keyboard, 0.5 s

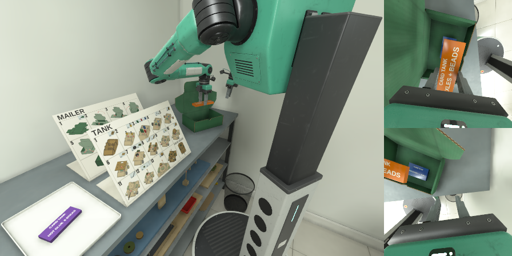R 265 348 1213, -13 99 8, 46 -1 89, 37. L 82 370 1122, -1 100 -2, 56 -1 -83, 44. Base. Camera 547, 1 45 89, 100 -3 0

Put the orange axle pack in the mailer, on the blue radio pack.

L> d22 f60 w20 e1 x2
